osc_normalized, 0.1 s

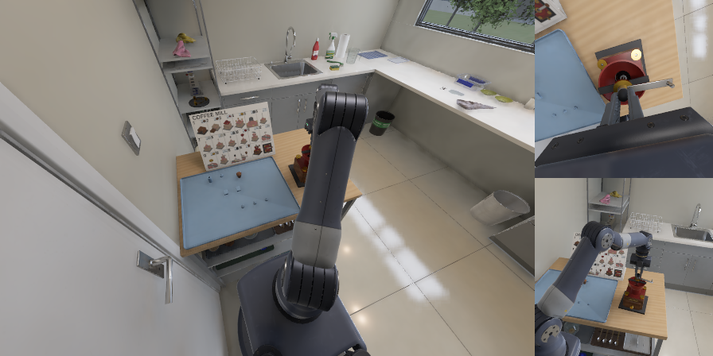R 539 -327 221, -1 0 -100, -11 -99 0, 16. Base. Camera 13 123 747, 60 -24 -76, -38 -93 0

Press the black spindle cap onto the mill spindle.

[-0.001, 0.003, 0.001, 0.000, 0.000, 0.000, 0.87, 0.000, 0.000, 0.000]
